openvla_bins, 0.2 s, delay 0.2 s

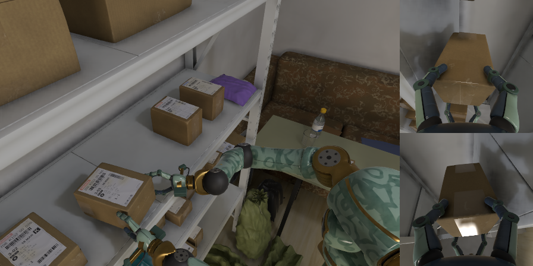R -131 133 708, -100 4 8, 8 78 62, 49, tips 0 -30 96, 0 30 97. L -175 206 619, -79 -33 52, -8 -78 -62, 49, tips 0 29 97, 0 -31 97. Camera 640, 0 -76 -65

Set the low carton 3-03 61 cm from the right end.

135 110 149 129 133 132 151 128 128 128 128 128 128 133 110 150 128 129 128 142 128 128 128 128 128 128
